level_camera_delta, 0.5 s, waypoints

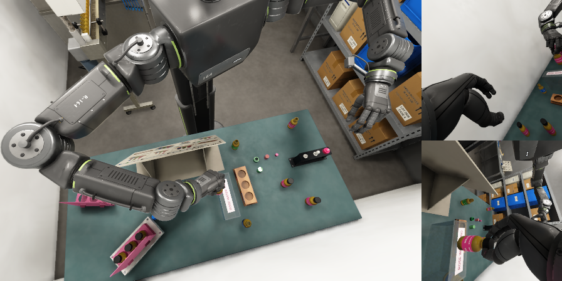R 15 614 89, 45 87 -21, 54 -7 84, 18, tips 13 23 104, 20 54 105, 5 53 105, -8 36 47, -18 35 42. L 398 486 248, -17 89 -42, 21 44 87, 37, tips 13 -15 104, 20 -64 105, 5 -65 105, -8 -33 55, -18 -33 50. Base. Camera 853, -1 93 38, 100 1 0

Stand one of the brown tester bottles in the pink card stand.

R288503431503532502485t501507498i499495499m500497498r500500500l500500500 L500500500500500500501t500500500m500500500r500500500l500500500 B500500500
